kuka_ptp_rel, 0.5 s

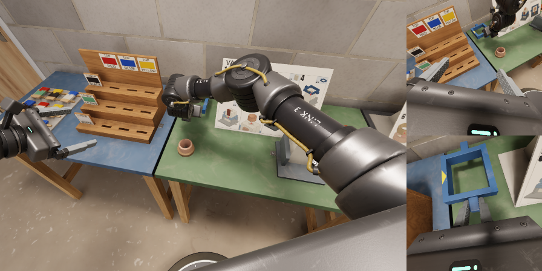R joints 85 -3 -119 55 -62 -31 -2, 728 -121 72, 61 -30 -73, -43 -90 0, 21. L joints 48 59 -34 129 -57 -15 -111, 531 226 278, 60 -62 -51, -80 -48 -36, 110. Torso joints 740. Base. Camera 125 -18 650, 61 -15 -77, -24 -97 0

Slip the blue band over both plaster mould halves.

R: PTP_REL {A1 13.04, A2 14.75, A3 0.98, A4 34.10, A5 0.45, A6 -3.60, A7 -1.65}
R: GRIP(0.3)
L: PTP_REL {A1 0.07, A2 -0.02, A3 0.00, A4 -0.04, A5 -0.06, A6 0.04, A7 0.03}
